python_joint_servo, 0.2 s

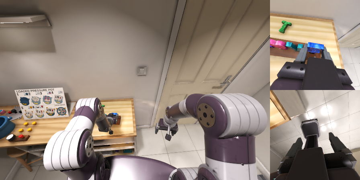R joints -9 -3 36 120 0 27 9, 318 -146 1057, 0 0 -100, 0 -100 0, 94. L joints 13 10 80 85 -11 -46 2, 466 249 940, 77 3 -64, 5 -100 1, 49. Torso joints 808. Base. Camera 24 10 1689, 72 9 -68, 12 -99 0
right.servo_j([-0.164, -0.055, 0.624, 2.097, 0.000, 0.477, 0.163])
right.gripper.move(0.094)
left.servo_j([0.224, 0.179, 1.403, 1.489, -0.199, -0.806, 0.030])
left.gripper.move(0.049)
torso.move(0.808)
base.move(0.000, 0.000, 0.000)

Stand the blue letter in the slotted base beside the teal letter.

left.servo_j([0.231, 0.188, 1.405, 1.482, -0.205, -0.810, 0.030])
left.gripper.move(0.039)
